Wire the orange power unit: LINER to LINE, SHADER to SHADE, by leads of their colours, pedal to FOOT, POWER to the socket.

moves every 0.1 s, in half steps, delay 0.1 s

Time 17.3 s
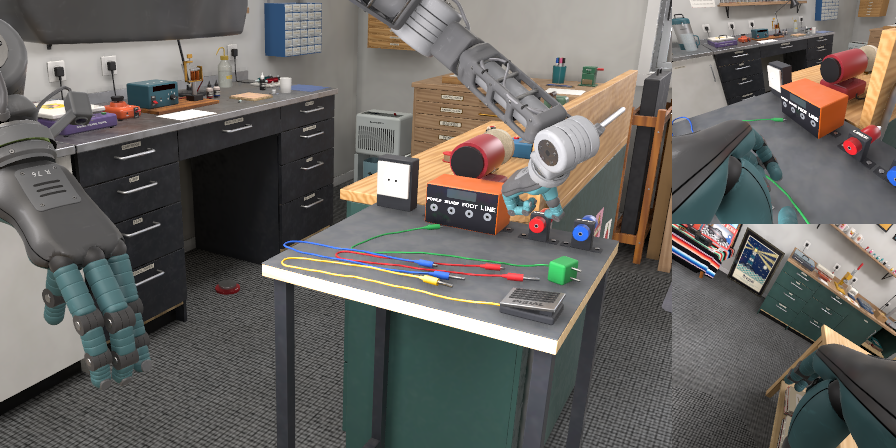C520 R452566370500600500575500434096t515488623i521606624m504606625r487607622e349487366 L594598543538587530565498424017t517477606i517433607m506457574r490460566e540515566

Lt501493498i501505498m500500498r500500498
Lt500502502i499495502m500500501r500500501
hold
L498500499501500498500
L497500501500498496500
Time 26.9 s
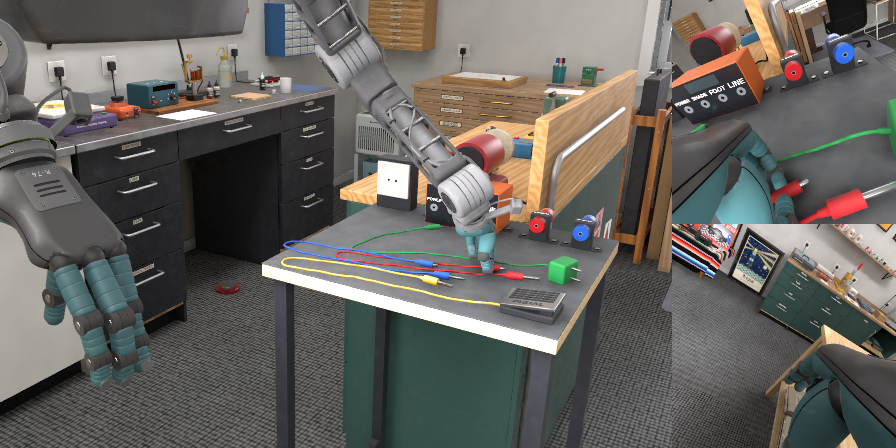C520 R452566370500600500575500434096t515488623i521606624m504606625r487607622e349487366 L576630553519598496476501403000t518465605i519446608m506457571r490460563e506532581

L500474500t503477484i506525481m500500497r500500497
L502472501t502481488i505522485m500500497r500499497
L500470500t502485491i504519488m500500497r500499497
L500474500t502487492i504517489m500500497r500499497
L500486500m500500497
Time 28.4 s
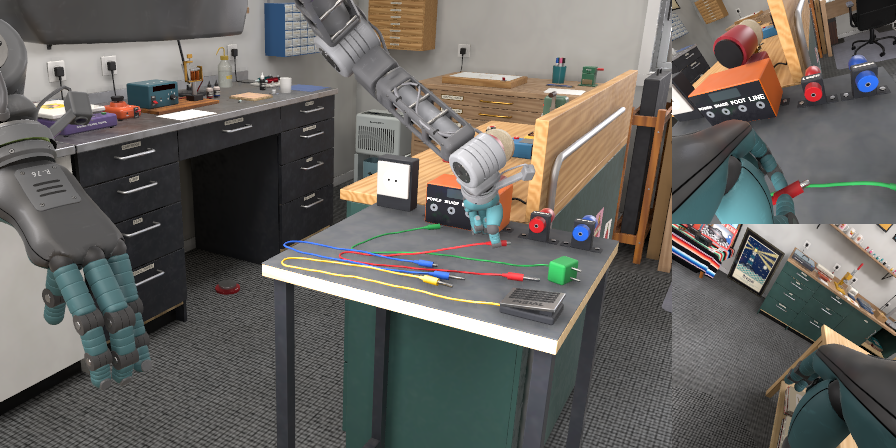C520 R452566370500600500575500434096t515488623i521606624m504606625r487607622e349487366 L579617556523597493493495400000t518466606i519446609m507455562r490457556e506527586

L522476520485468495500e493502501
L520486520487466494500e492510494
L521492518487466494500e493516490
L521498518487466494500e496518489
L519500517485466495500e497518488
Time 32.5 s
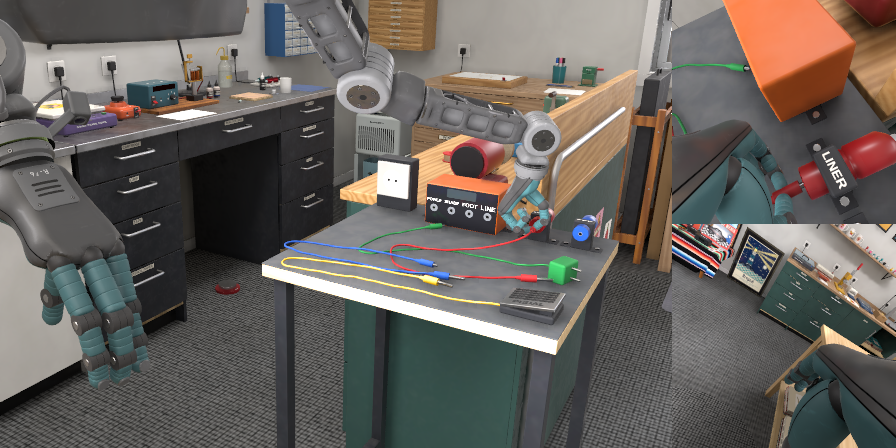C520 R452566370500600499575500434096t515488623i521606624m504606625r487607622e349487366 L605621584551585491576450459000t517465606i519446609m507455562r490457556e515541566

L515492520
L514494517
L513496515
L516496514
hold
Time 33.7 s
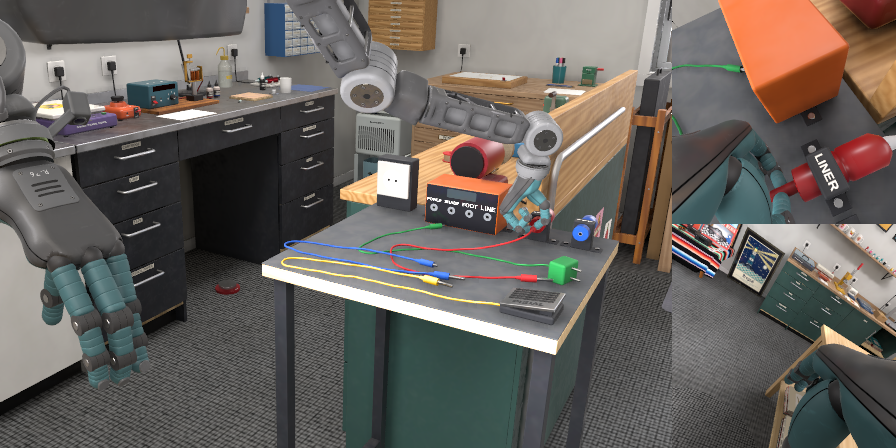C520 R452566370500600500575500434096t515488623i521606624m504606625r487607622e349487366 L606621585552585492576450459000t516463605i518444609m507455562r490457556e516540566

L494500493e495498507
hold
hold
hold
hold
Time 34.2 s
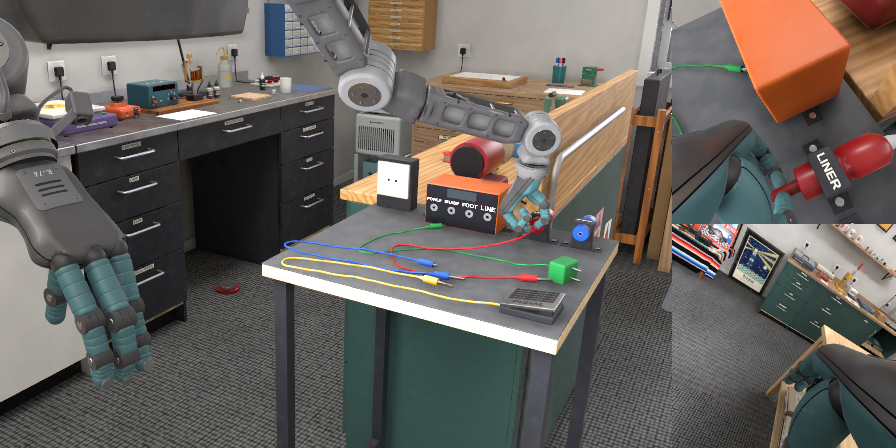C520 R452566371500600500575500434096t515488623i521606624m504606625r487607622e350487366 L606621585552585492576450459000t518463606i519444608m507455562r490457556e515540567

Lt502485491i504518489
Lt499500500i500501500
Lt500502500i500498500
Lt500504499i500496499
Lt500507500i499492499m500501503r500501502
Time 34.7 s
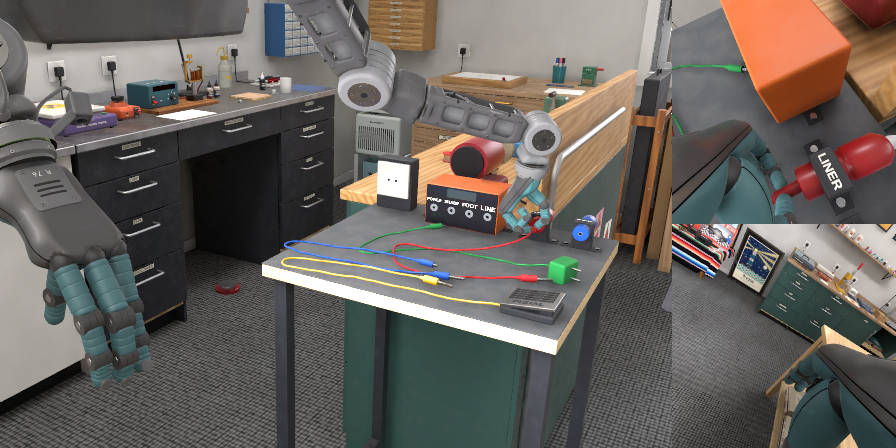C520 R452566370500600500575500434096t515488623i521606624m504606625r487607622e349487366 L605621584552585491576450459001t518466607i518443609m507455562r490457556e515540567

Lt500506500i499492499m500501506r500501505
Lt500501500i499496499m500500506r500501505
Lm500500506r500501505
Lt500498500i500501500m500500506r500501505
Lr500501504
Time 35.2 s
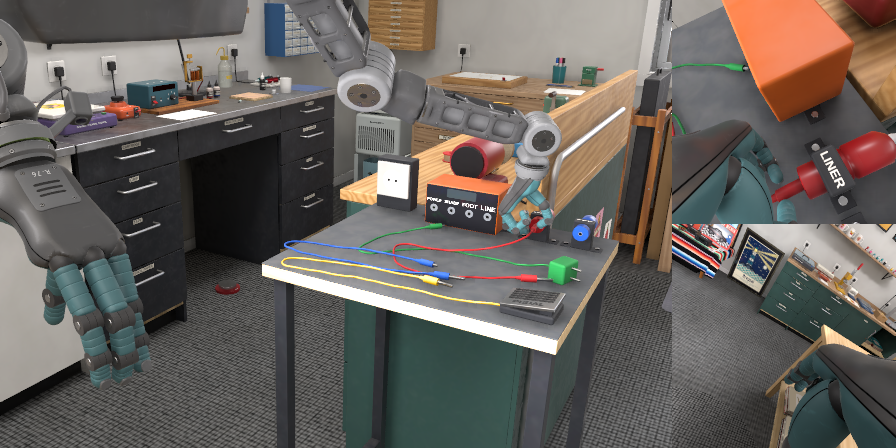C520 R452566370500600500575500434096t515488623i521606624m504606625r487607622e349487366 L605621584552585491576450459010t518471606i518435608m507456569r490458561e515540567

Lr500501503
hold
hold
L491486500
L480470496
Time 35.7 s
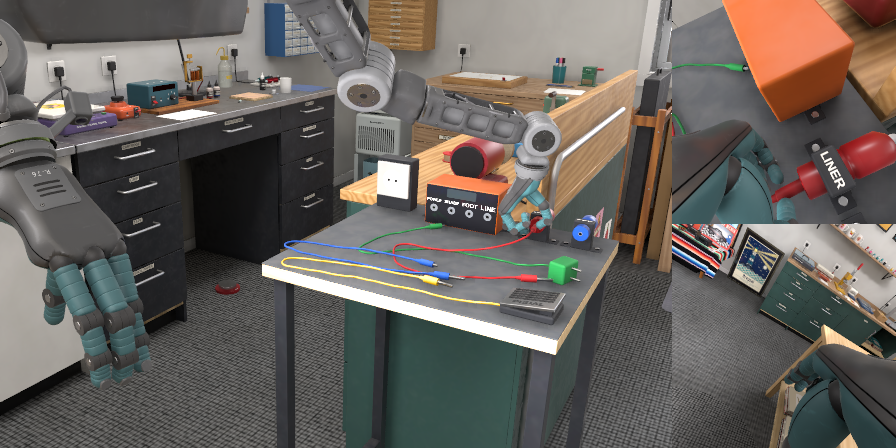C520 R452566370500600500575500434096t515488623i521606624m504606625r487607622e349487366 L605621584552585491576450459008t518470606i518436608m507456574r490460566e515540567

L470452484500502500500
L467446470502506501500
L471458461507516503500
L476480459510528507500t499505500i499496500
L481494459512534507500
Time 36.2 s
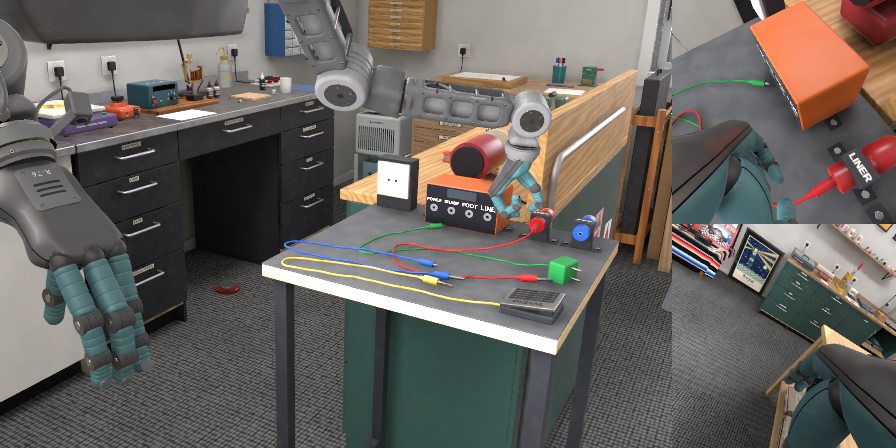C520 R452566370500600500575500434096t515488623i521606624m504606625r487607622e349487366 L598610579551586491574451454008t518470606i518436608m507456574r490460566e505541572

L482498461515536506500
L484498462515534506500i500499500e495488517
L484498462515534506500
L484498462515534506500
L482500461515534506500
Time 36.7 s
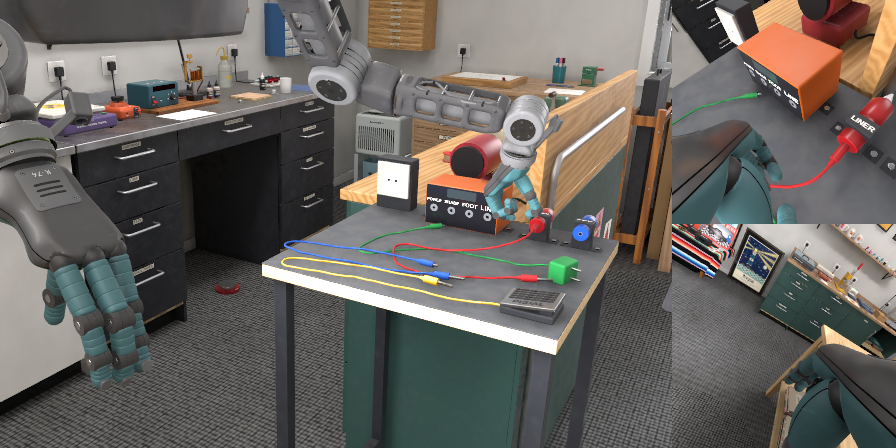C520 R452566370500600500575500434096t515488623i521606624m504606625r487607622e349487366 L593609568542590488558463427015t517474606i517432608m507456574r490460566e503539576

L484500462515534506500
L484502462515536506500
L484504462515536506500
L482508461513534506500e509488508
L484510462513534506500
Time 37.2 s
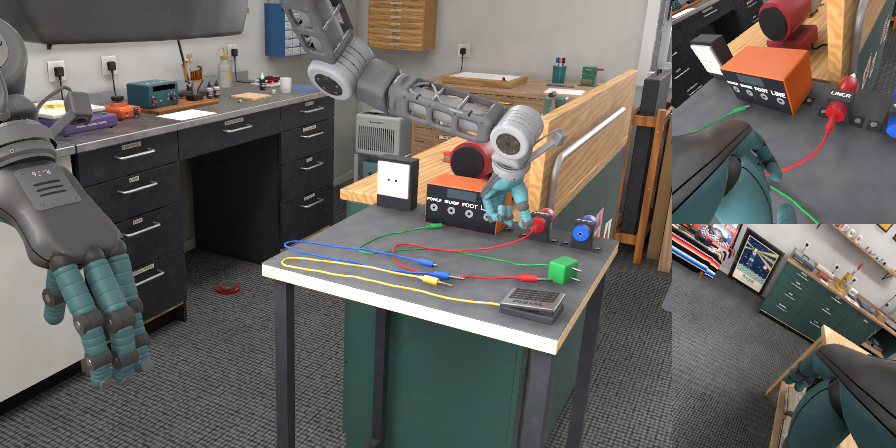C520 R452566370500600500575500434096t515488623i521606624m504606625r487607622e349487366 L588610557531594489530479407015t517474606i517432608m507456574r490460566e503537578

L484512462515534506500
L485514460515534506500
L484514462515534506500
L483514464515534506500
L483512464513532506500
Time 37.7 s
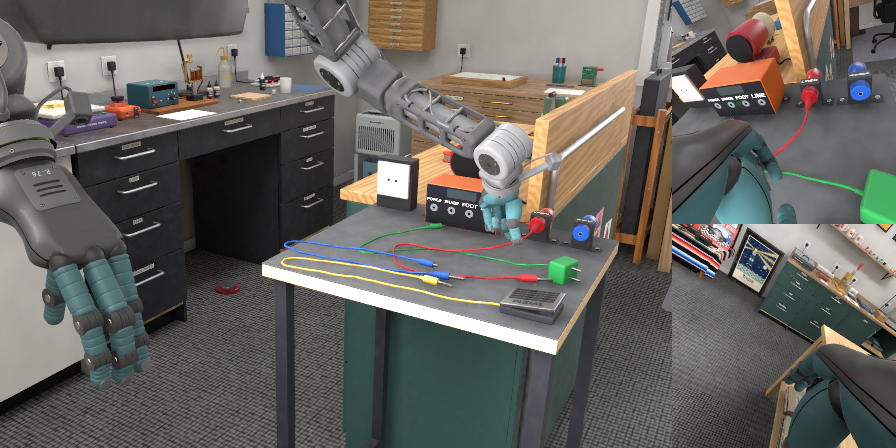C520 R452566370500600500575500434096t515488623i521606624m504606625r487607622e349487366 L584613547523597494500493400015t517474606i517432608m507456574r490460566e506535578

L487510470509524504500
L492508479507518503500e512496497
hold
hold
L500500500
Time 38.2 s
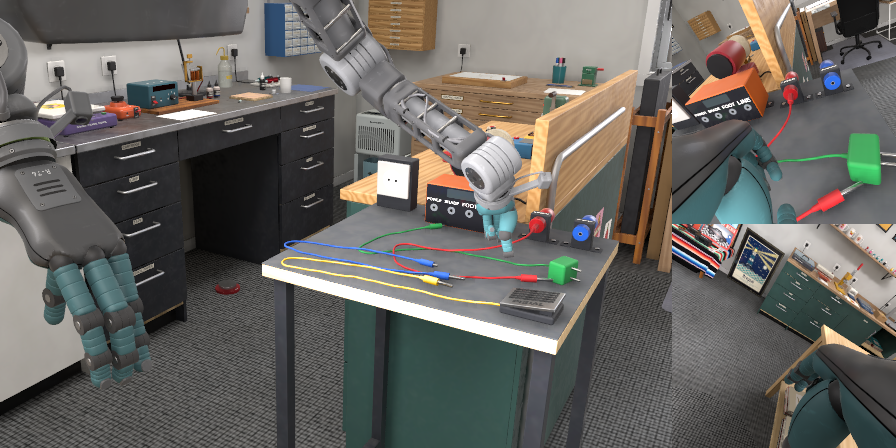C520 R452566370500600500575500434096t515488623i521606624m504606625r487607622e349487366 L581616541519598497483500401015t517474606i517432608m507456574r490460566e509534577

hold
L503502499i500501499
L512512497t501496499i501504498r500500499
L522526494t500499500i500501500r500500501
L533538490t501495499i501505499m500500499r500500499
L537546490t500501501i500499501m500500501r500500501
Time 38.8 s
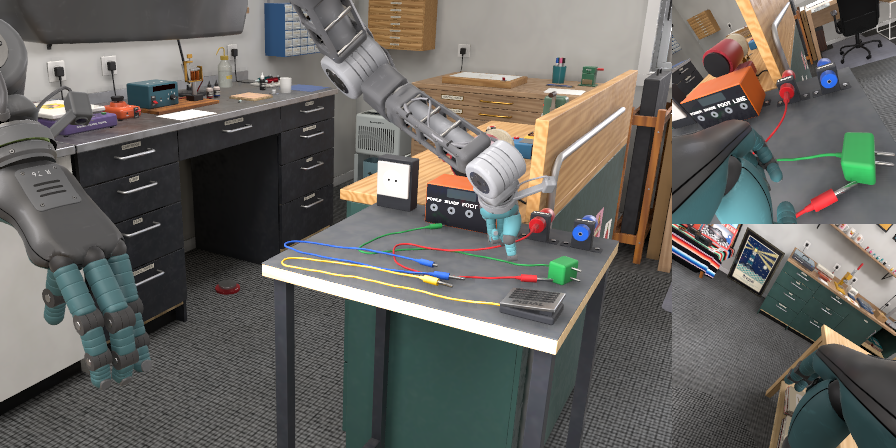C520 R452566370500600500575500434096t515488623i521606624m504606625r487607622e349487366 L584618541519598497484500401012t517472606i518434607m507456574r490460566e510536575

L529544493t500501501
L514538498
L503530499
L501524498
L502514501
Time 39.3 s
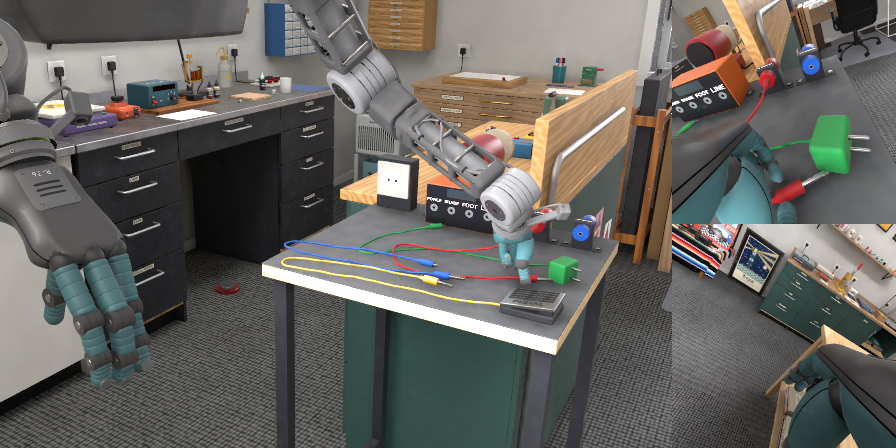C520 R452566370500600500575500434096t515488623i521606624m504606625r487607622e349487366 L589629540519598497484500401013t517473607i518433608m507456575r490460567e512542566

hold
L497504501t501495500i500505500
L497504501
Li500505500
Li500504501
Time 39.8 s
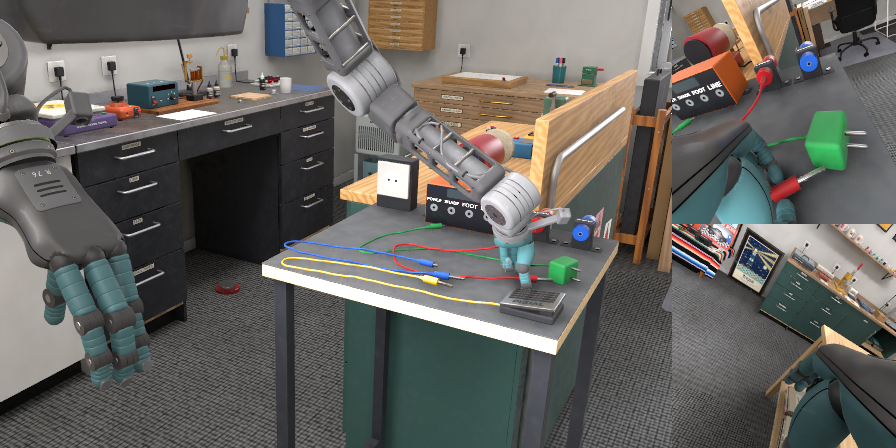C520 R452566370500600500575500434096t515488623i521606624m504606625r487607622e349487366 L590630539519598497484500401008t517469606i518437607m507456575r490460567e512542566

Lt500499501i501504501
Lt500498501i501505501
Lt500502500i500502500
Lt501490495i502510494m500500498r500500498
Lt503478487i504519486m500500497r500500497
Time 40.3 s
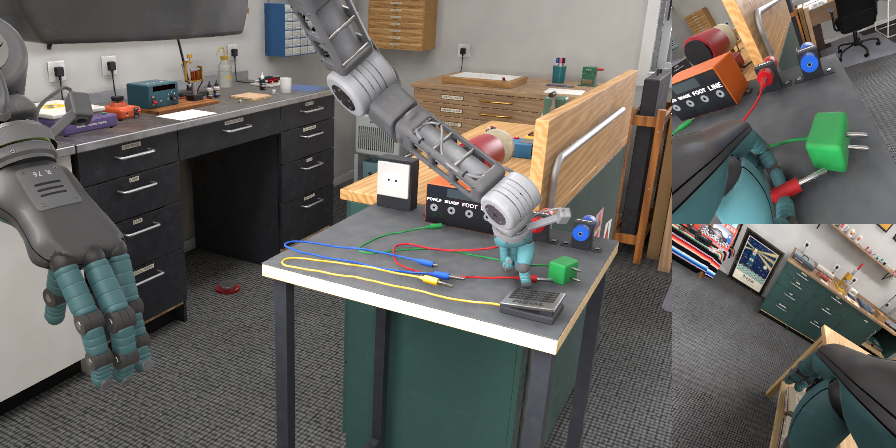C520 R452566370500600500575500434096t515488623i521606624m504606625r487607622e349487366 L590630540519598497484500401004t518468606i519442608m507456575r490460567e512542566

Lt504471480i506524479m500500497r500500497
L498498499t504473482i505524481m500500497r500500497
L498488499t503476485i505523484m500500497r500500497
L500478500t502480489i504520487m500500497r500500497
L499474502t502484492i503517490m500500497r500500497e506486516
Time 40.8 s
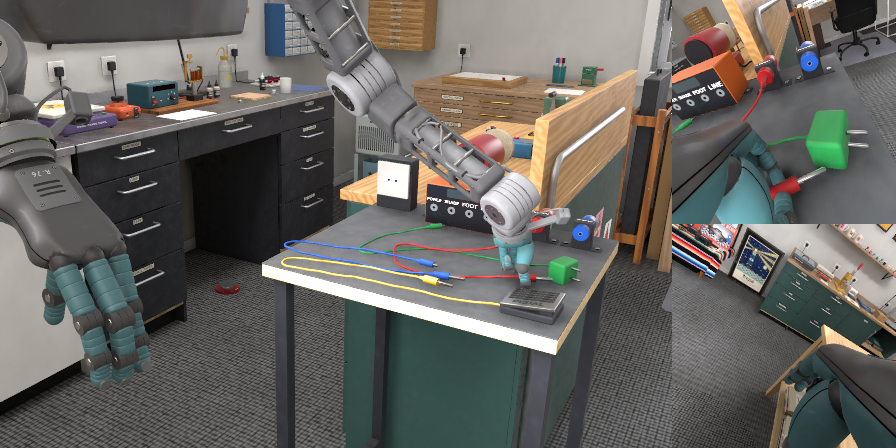C520 R452566370500600500575500434096t515488623i521606624m504606625r487607622e349487366 L589630539519598497484500401000t518464604i519443606m507456570r490460562e512542566

L500472500t502488494i503514492m500500497r500499497
L502468501m500500497r500499497
L500474500
Lm500500497r500499498
hold
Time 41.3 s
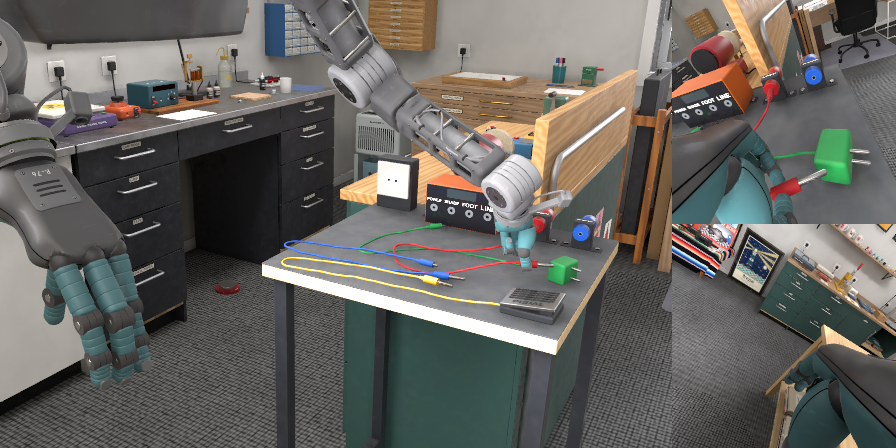C520 R452566370500600500575500434096t515488623i521606624m504606625r487607622e349487366 L589623539519598497484500401000t517465605i518442608m507456566r490459557e513539570

L500500500
Lm500499499r500499499
L498494505500496500500
L495488515498490499500
L493478530496480498500
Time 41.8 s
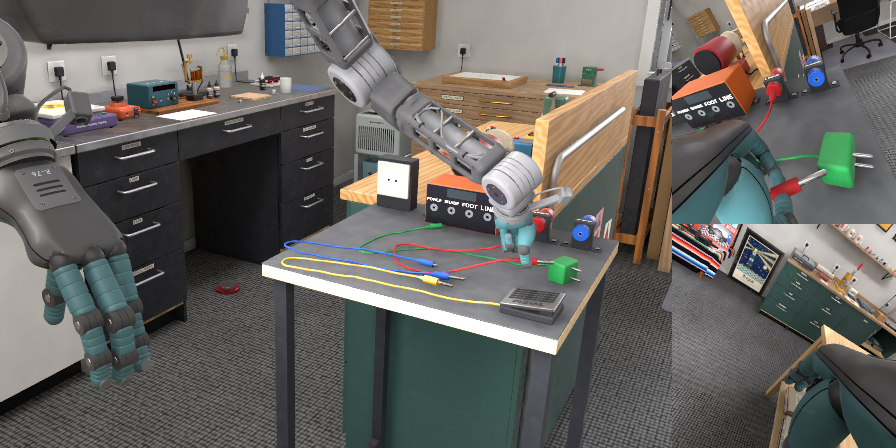C520 R452566370500600500575500434096t515488623i521606624m504606625r487607622e349487366 L589621540519598497486500401001t517465605i518442608m507455563r490457555e513539570

L490470542495472498500
L488466547493466497500
L485470548493466497500
L486478546493464497500
L488488547495464498500e484498511
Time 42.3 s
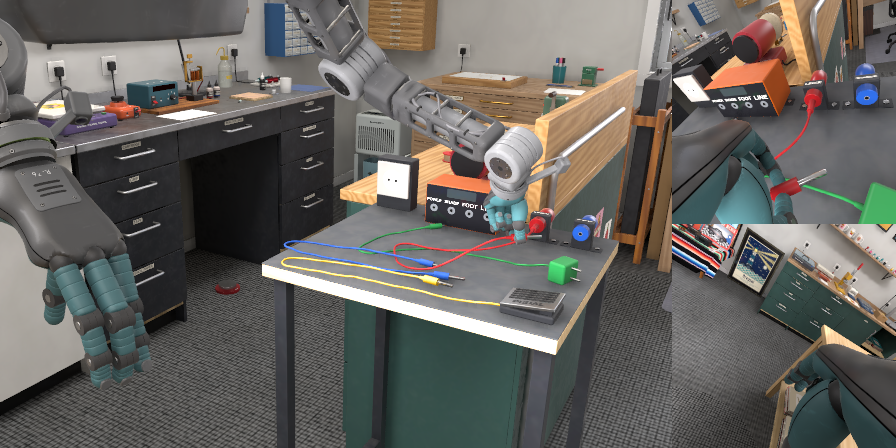C520 R452566370500600500575500434096t515488623i521606624m504606625r487607622e349487366 L586614550522597497510495401001t517465605i518442608m507455562r490457555e508536576

L489494545495464498500e486500507
L489498545493464497500e482504505
L489502545492464499500
L489502545492466499500
L489500545493466497500
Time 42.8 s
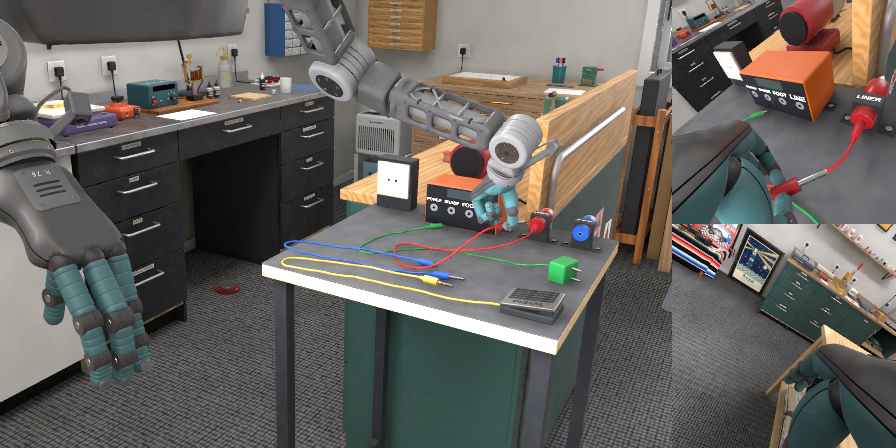C520 R452566370500600500575500434096t515488623i521606624m504606625r487607622e349487366 L583612564526597498544487411001t517465605i518442608m507455562r490457555e504537577

L487500545495464498500
L490500544493464497500
L491500544493466497500
L489506545495468498500e489502500
L488514543495468498500e492502499
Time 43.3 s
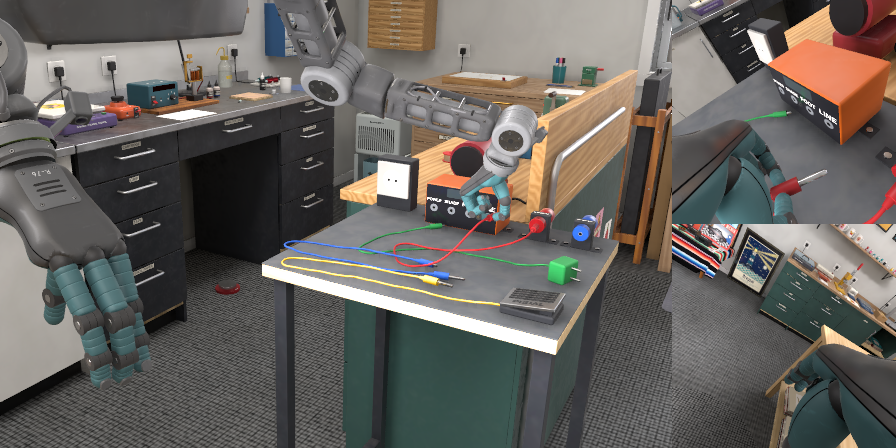C520 R452566370500600500575500434096t515488623i521606624m504606625r487607622e349487366 L580612574529596500567480429001t517465605i518442608m507455562r490457555e499539577

L490522542495472498500
L490530542495476498500
L492532538497480497500
L493528532496482498500
L495520522498488499500
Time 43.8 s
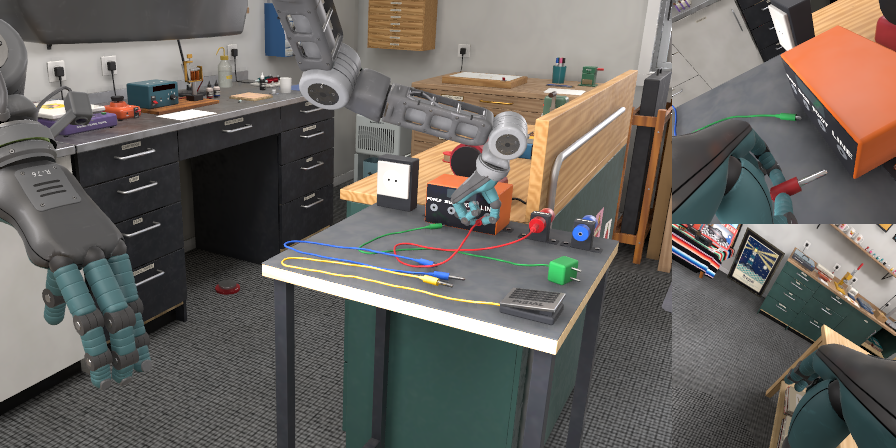C520 R452566370500600500575500434096t515488623i521606624m504606625r487607622e349487366 L577619586531595503583475450001t517465605i518442608m507455562r490457555e498541575

hold
L499502502
Li503514491
Lt503488495
L503500503501500498500
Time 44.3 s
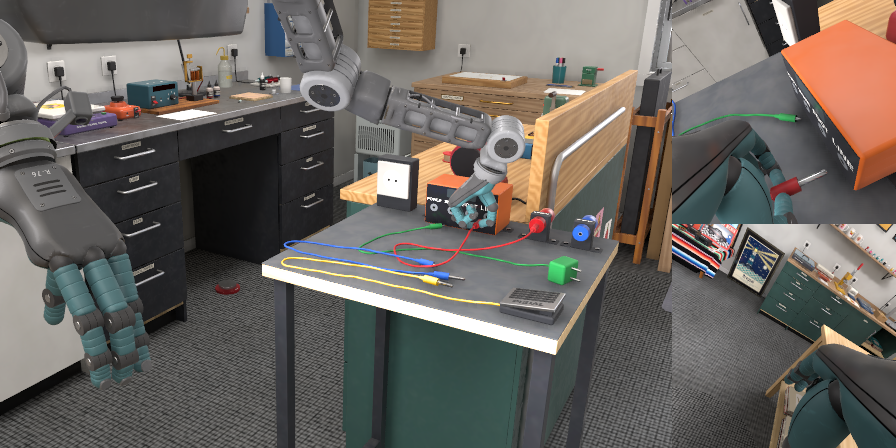C520 R452566370500600500575500434096t515488623i521606624m504606625r487607622e349487366 L577621589531595504584475453001t517465605i519442608m507455562r490457555e498541574

L505502509502498496500
L507502514503498497500
L510500517
L512500518
L512500518
